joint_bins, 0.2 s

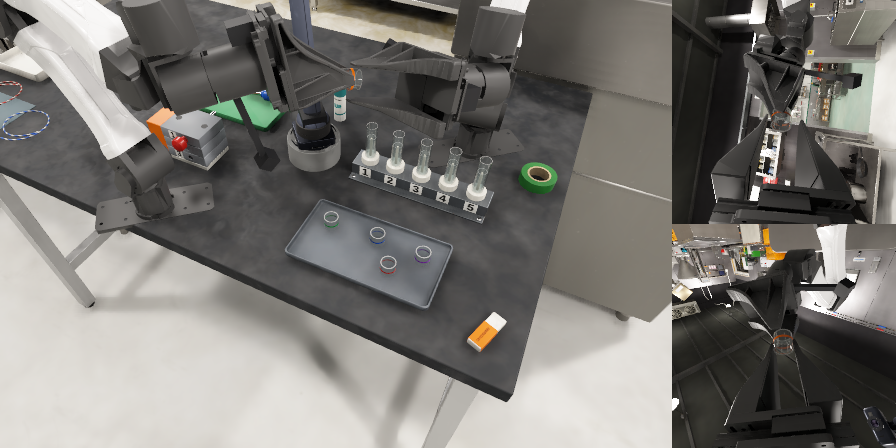R joints 40 -35 144 -30 37 -2, 205 -1 292, -6 99 12, -98 -4 -19, 24. L joints 37 -32 161 -57 54 89, 205 20 283, 25 -93 26, 27 -19 -94, 40. Camera 682 -129 603, -63 16 -76, 25 97 -1

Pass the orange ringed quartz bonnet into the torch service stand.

128 128 128 129 128 128 70 129 127 128 127 129 128 71
